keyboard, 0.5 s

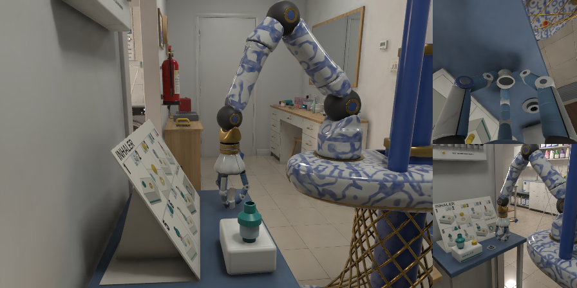R 39 367 875, 1 100 0, 58 -1 -82, 27, tips 0 -21 146, 19 11 146, -18 11 146. Base. Camera 390, 0 21 98, 100 0 0

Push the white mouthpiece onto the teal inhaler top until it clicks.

> d3 r33 s30 e5 x15 thumb 0 -2 1 index 4 2 1 middle -3 2 2
